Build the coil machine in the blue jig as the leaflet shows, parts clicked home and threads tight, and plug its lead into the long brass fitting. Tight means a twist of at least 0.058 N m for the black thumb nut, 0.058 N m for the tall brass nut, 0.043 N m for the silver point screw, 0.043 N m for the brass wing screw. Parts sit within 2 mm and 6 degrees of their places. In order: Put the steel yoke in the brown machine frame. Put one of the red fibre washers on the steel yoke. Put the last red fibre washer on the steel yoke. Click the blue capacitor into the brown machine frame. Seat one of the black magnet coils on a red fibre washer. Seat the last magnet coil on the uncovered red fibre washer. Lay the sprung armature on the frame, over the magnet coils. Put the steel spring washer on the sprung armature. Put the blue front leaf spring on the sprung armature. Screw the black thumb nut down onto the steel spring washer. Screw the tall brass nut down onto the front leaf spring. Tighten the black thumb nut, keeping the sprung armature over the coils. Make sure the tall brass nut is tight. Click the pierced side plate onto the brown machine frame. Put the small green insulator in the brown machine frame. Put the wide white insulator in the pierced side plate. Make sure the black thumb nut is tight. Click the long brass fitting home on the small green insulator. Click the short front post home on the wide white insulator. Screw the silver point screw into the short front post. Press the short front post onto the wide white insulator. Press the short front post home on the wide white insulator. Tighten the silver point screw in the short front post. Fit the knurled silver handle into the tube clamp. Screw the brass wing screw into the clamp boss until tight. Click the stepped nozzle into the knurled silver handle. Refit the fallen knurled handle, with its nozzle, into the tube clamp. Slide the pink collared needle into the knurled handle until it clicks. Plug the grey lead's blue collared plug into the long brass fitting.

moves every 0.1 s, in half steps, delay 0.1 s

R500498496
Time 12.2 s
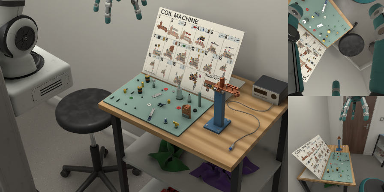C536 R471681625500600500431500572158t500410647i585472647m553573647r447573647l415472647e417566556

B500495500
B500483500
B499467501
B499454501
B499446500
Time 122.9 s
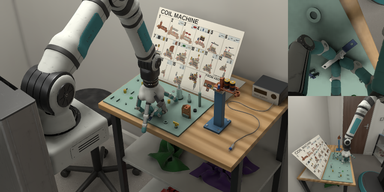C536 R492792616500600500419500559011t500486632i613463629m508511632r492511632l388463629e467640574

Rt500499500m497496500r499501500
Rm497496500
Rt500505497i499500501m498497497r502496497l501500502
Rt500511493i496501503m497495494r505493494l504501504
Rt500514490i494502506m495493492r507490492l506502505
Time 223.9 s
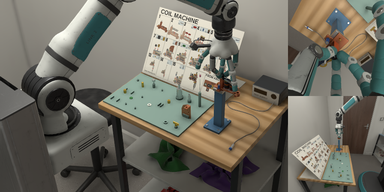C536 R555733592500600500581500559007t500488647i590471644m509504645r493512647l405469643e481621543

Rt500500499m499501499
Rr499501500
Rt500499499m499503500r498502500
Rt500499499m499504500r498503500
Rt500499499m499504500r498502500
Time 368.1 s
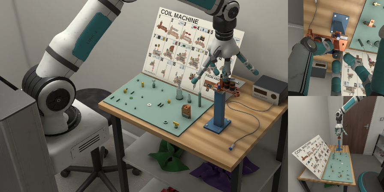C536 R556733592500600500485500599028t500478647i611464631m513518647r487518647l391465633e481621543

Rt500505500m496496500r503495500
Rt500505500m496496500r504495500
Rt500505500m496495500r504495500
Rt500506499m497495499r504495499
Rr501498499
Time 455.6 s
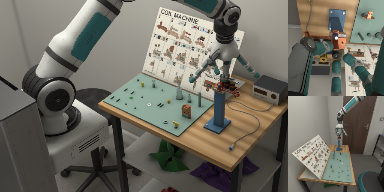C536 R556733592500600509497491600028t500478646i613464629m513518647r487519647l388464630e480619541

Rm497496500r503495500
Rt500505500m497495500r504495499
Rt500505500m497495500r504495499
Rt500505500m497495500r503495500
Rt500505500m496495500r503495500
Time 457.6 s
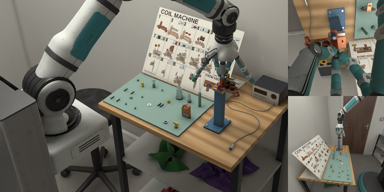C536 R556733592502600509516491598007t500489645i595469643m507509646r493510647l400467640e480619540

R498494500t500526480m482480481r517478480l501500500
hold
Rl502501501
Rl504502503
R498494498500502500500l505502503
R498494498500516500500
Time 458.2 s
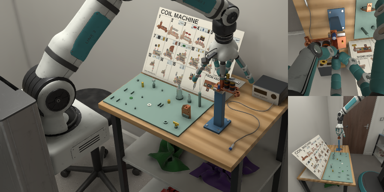C536 R556733592502600509516491598007t500489645i594469643m507509646r493510647l402468641e480619540

R498494500500530500500l501500500
R498494500500524500500l501500500
Rl502501501
hold
Rm482481481l503501501
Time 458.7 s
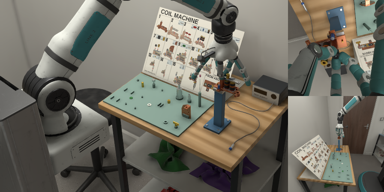C536 R556733592503600508531491595007t500489645i594469643m507509646r493510647l407470644e479618541

R498494498500504498500
R498494498500520498500
R498494500500532500500
R498494500502526500500
hold
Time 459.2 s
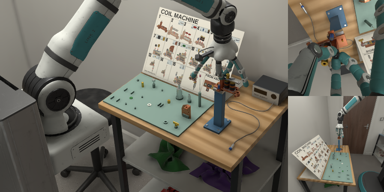C536 R556733592504600508545491589007t500489645i594469643m507509646r493510647l410471645e479618541

hold
R498496500500518500500
R498494500500534500500
R498494500500528500500t500525481m480482481l501500501
hold
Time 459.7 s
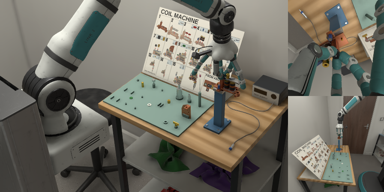C536 R556733592506600507560491580007t500489645i594469643m509508646r495511646l410471645e478618541

hold
Rm478483480r513476480
hold
R500494502
R502494506
R505494508m477484480
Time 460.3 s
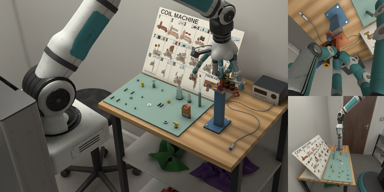C536 R556733592506600507562491578007t500489646i594469643m509508646r495510646l411471645e478618541

R507494510
R507494510
Rt501528480m477485482r512478482
hold
hold
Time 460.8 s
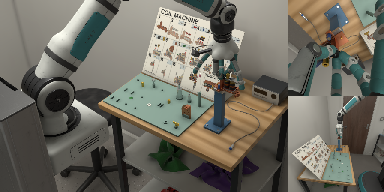C536 R556733592505600506562492578006t500487646i594469643m508508646r496508645l411471645e479619542

R500496506t501529479m486483484r511481484
R496496502t501529478m491479483
R494496500
R492496497
R490496495
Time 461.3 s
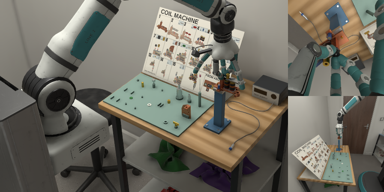C536 R557733592506600507562491578005t500487646i594469643m502510645r495507645l411471645e479618541

R490496493
R487496491t501528479m490477482r512481484
R485496489
R483496487t501526481m490474480r512479483
R483496487
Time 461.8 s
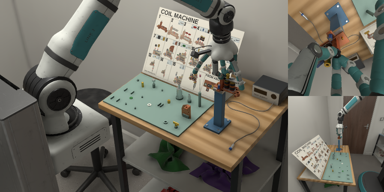C536 R556733591507599508562490578007t500491645i594469643m501513646r494510646l411471645e477616540

Rt500525481m490475482r515477481
hold
R485498489
hold
R485500491498502504500t500522482m489472480r514475479
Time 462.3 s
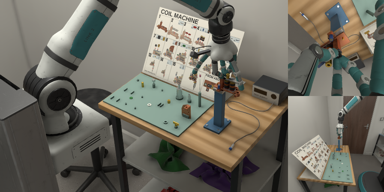C536 R556732591507599508562489578005t500498641i594469643m502516647r495513648l411471645e477616539

R486506493498512504500t500517486
R486506493498520502500
R486506493498514502500
hold
R486508493498502504500m490474481r515485486
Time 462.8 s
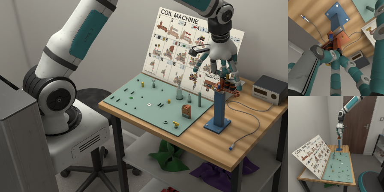C536 R556732591508599507569489572001t500497641i594469643m498513645r493506645l411471645e477616540

Rm493475483r516483484
hold
Rt500516486m492477483l500500499
R490504495t500509492i504499497m496482488r511490490l494498496
R492500497t500493501i513496491m505495497r502503498l484495490
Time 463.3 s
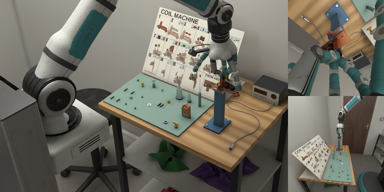C536 R555732591508599507570489571001t500497641i594469643m498513645r492504644l410471645e477616540

R496496498t500482505i514496490m512505501r495512502l481494489
R496492498t500481506i512496491m512506502r495513503l483495488
R498490498i509497492m510505502r496511503l489497491
R502490500500496500500m506502501
R502490500498486502500
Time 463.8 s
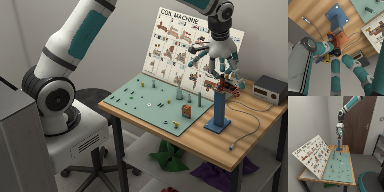C536 R555730591507600506569491571026t500478646i610464631m510519646r487516646l389464631e477616540

R500490502494474504500
R500488502494466504500
R502486502494464504500
R502486502492466505500
R500488502492468505500
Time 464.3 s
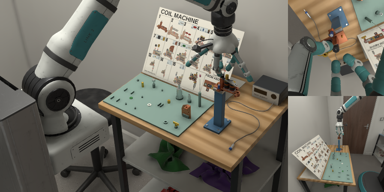C536 R556727592502600503549497587028t500478647i613463629m513518646r487517647l387464629e478617541

R498494502496480502500
hold
R500498498
hold
hold
hold
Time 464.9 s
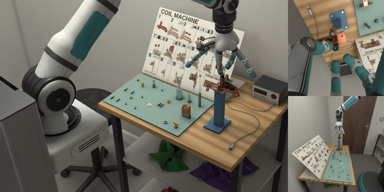C536 R556727592500600500538500592028t500478647i613463629m513518646r487517647l387464629e479619542

hold
R500500498
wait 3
R505500488500506500500t500501500
R513500477500514500500t500506497i498501502m497496498r504496497l501500502
R514502475500514500500t500501500i500500501m500499500r501499500l500499500
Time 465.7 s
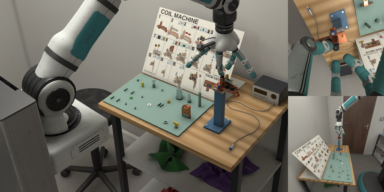C536 R557727591500600500541500591028t500478646i613463629m513518646r487517647l387464629e479619541

R511502479500512500500t500503499m499498499r502498499l500500501
R505500488t500509496i496501504m495493496r505493496l504501504
Rt500499501i501500500m500501501r500500501l500501500
Rt500501500i499500500m499499500r501499500
Rt500494503i502499498m502503503r497504503l497499497
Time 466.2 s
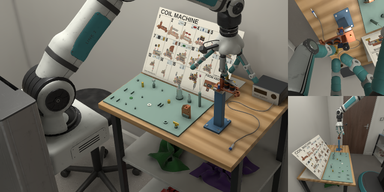C536 R559728588500600500547500588017t500484644i611464631m510514645r491513645l390464632e480619540

R500500498
R500508498i504499496
R500516496i502500498
R498514496i501500499
R498504498i502499498
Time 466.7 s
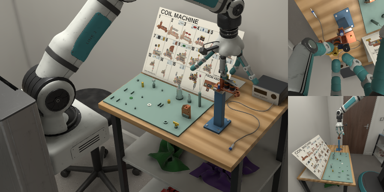C536 R559730587500600500547500588023t500480646i612464630m511516647r489516647l389464631e481620541

hold
Rm501501500
Rt500501500i501500499m499499500r501498500l499500499
Rt500505500m497496500r503496500
hold
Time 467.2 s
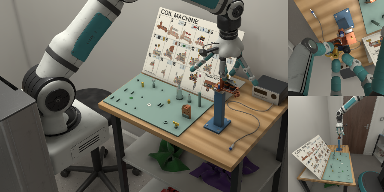C536 R559730588500600500547500588021t500481646i612464630m511515647r489515647l389464631e481620541

Rt500505500m497496500r503495500l498499498
Rt500505500m497495500r503495500
Rt500505500m497496500r503495500
Rt500505500m497495499r504495499
Rt500499500m496495500r501499499
